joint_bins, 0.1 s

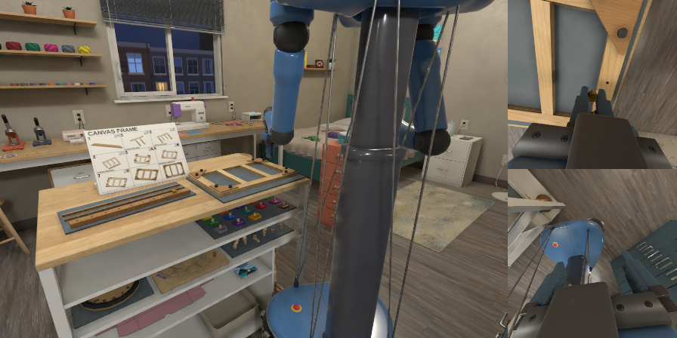R joints -4 -32 138 0 -107 4, 235 -205 115, 0 0 -100, 0 -100 0, 94. L joints -2 14 91 0 -105 31, 518 199 90, 0 1 -100, 49 -87 -1, 16. Torso joints 747. Base. Camera -859 448 472, 94 -11 -31, -12 -99 -1

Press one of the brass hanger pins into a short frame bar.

128 128 128 128 128 128 254 125 131 123 128 130 131 0 128 128 128 128
